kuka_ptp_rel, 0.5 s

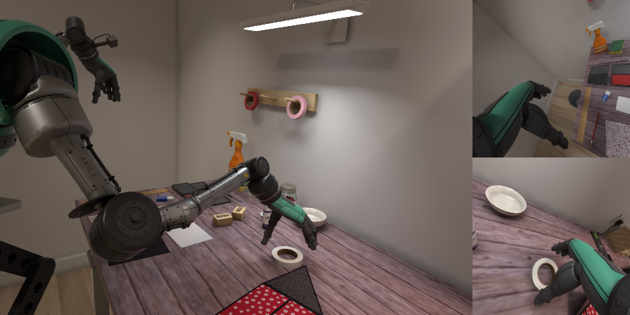R joints -11 37 37 94 13 -75 50, 329 -668 47, 1 0 -100, 27 -96 0, 96, tips 15 -12 123, 21 105 124, 4 106 126, -13 107 121, -28 104 102. L joints 77 3 -48 97 30 -116 56, 501 -47 362, 0 0 -100, -100 0 0, 96, tips 15 12 123, 21 -106 124, 4 -106 125, -13 -107 122, -28 -104 102. Torso joints 265. Camera -421 -676 449, 95 19 -25, 21 -98 5

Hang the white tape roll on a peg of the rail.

R: PTP_REL {A1 0.00, A2 -0.84, A3 -0.62, A4 -1.90, A5 -0.70, A6 1.79, A7 0.29}
R: SET_thumb({thumb_x 0.0, thumb_y 2.4, thumb_z 0.9})
R: SET_index({index_x -1.0, index_y -3.2, index_z 0.9})
R: SET_middle({middle_x 0.0, middle_y -2.2, middle_z 0.0})
R: SET_ring({ring_x 0.0, ring_y -2.8, ring_z 0.3})
R: SET_little({little_x 0.0, little_y -2.2, little_z 0.9})
L: PTP_REL {A1 0.01, A2 -0.02, A3 -0.01, A4 -0.05, A5 0.00, A6 0.03, A7 -0.01}
